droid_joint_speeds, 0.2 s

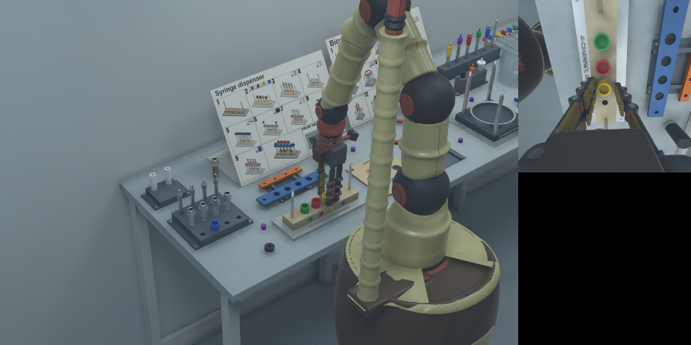R joints 7 5 37 117 1 22 -100, 420 -46 64, 0 0 -100, 100 4 0, 35. Torso joints 268. Base. Camera -969 1108 1460, 67 -45 -59, -56 -83 -1

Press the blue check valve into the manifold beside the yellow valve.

[-0.01, -0.01, 0.01, 0.01, 0.00, -0.01, 0.01, 0.74, 0.000, 0.000, 0.000, 0.00]
